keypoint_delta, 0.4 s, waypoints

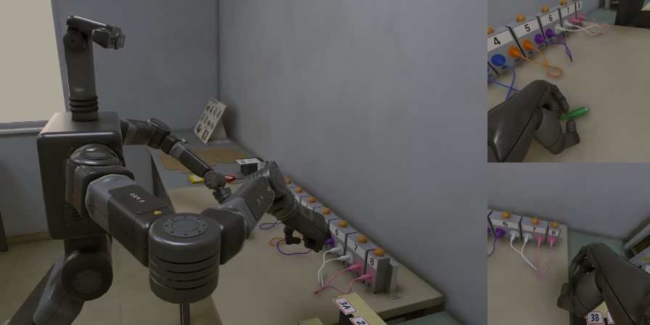R 150 460 805, 0 95 32, 100 0 -2, 12, tips 18 27 106, 17 66 108, 6 43 74, -10 40 66, -22 39 59. L -24 646 1183, -11 88 -45, -97 0 23, 10, tips 18 -29 106, 18 -64 108, 6 -43 74, -10 -40 65, -22 -39 59. Base. Camera 652, 0 30 95, 100 -1 0

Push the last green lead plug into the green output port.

R499500499506500501497500501t500500500i499499500m500500500r500500500l501500499 L501512500505500498497500500t500498499i500502499m500500500r500500501l500500500 B500500499
